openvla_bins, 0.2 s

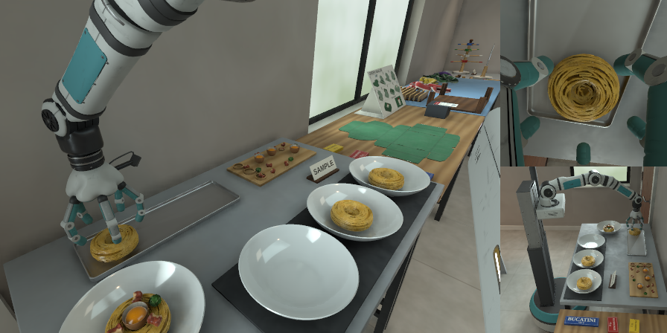R -319 128 596, 3 89 46, 3 46 -89, 106, tips 0 -61 146, 58 -19 146, 36 49 146, -36 50 147, -58 -19 147. Base. Camera 456, -3 -89 -46

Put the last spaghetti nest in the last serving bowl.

128 140 134 128 128 128 172 128 128 128 128 128 128 128 128 128 128 128 128 128 128 128 128 128 128
